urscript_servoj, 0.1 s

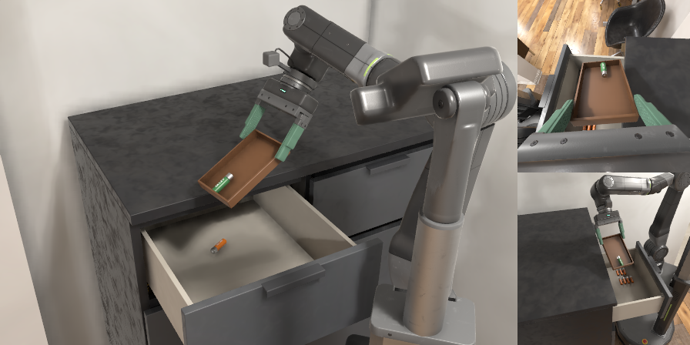R joints -53 3 76 40 99 95, 193 327 309, -51 36 -78, 57 82 0, 100. Torso joints 519. Camera -800 39 841, 83 25 -50, 28 -96 -1
servoj([-0.9257, 0.0574, 1.3341, 0.6902, 1.7306, 1.6532])
rq_move(24)
set_torso([0.519])

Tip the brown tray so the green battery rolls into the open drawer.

servoj([-1.0632, 0.0185, 1.3136, 0.5615, 1.7627, 1.7044])
rq_move(56)
